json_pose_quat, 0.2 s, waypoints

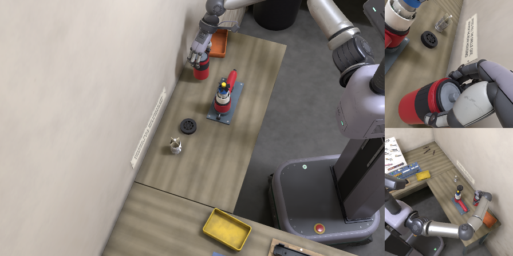R 522 -327 120, 1 0 -100, 67 74 1, 51, tips 12 7 105, 17 69 105, 4 71 105, -10 66 102. Camera 627 664 1480, -3 -47 -88, -99 11 -3
{"arm": {"position": [0.522, -0.327, 0.120], "rotation": [0.003, 0.360, 0.933, 0.003], "gripper": 0.051, "thumb": [0.012, 0.007, 0.105], "index": [0.017, 0.069, 0.105], "middle": [0.004, 0.071, 0.105], "ring": [-0.010, 0.066, 0.102]}}

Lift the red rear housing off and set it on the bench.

{"arm": {"position": [0.523, -0.330, 0.115], "rotation": [0.002, 0.368, 0.930, 0.004], "gripper": 0.036, "thumb": [0.014, 0.029, 0.101], "index": [0.016, 0.058, 0.104], "middle": [0.004, 0.063, 0.104], "ring": [-0.009, 0.062, 0.102]}}
